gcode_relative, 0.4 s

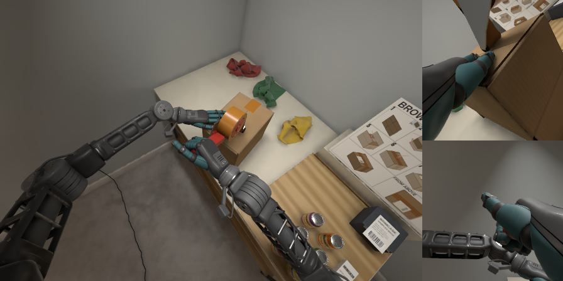R 402 128 1152, 14 86 -49, 68 27 68, 0, tips 66 95 79, 22 41 73, 5 42 71, -12 45 73. L 610 97 960, 13 -32 -94, -32 88 -34, 33, tips 55 -104 74, 27 -146 93, 7 -156 98, -18 -147 94. Base. Head 10 62. Camera 224 11 1597, 46 8 -88, 17 -98 0

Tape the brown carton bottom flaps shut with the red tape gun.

T1 G91 G1 X-49.3 Y25.6 Z-19.9 A-1.6 B-4.0 C-0.1 S0.0
T2 G91 G1 X0.0 Y0.0 Z0.0 A0.0 B0.0 C0.0 S16.5
T2 M100 (index) -0.3 2.5 3.4
T2 M100 (middle) -1.8 3.2 2.3
T2 M100 (ring) 0.4 3.1 2.3
